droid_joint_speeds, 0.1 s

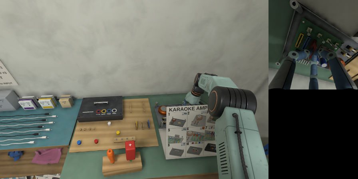R joints 16 61 53 7 61 -112, 637 -168 69, 1 7 -100, -5 100 7, 0, tips 0 -9 146, 6 5 145, -5 5 145. Torso joints 301. Base. Camera 55 208 762, 75 -1 -66, -2 -100 0

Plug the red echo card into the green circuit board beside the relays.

[0.01, 0.08, -0.04, 0.00, -0.03, -0.01, 0.72, 0.000, 0.000, 0.000, 0.000, 0.000, 0.000, 0.000, 0.000, 0.000, 0.000, 0.000, 0.000, 0.00]
